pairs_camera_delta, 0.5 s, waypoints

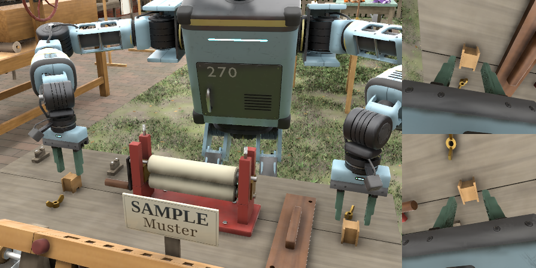R -357 94 1105, 1 92 39, -95 -11 30, 49. L 331 179 885, 1 92 40, -95 -12 30, 49. Base. Camera 581, -1 -92 -39

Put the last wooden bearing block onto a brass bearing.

R: position x=-1 y=+24 z=+9 rotation rx=-0.2 ry=-0.3 rz=-0.3 grip=-41 | L: position x=+0 y=+23 z=+10 rotation rx=-0.1 ry=-0.4 rz=-0.1 grip=-41 | base forward=+0 left=+0 turn_left=+0.0
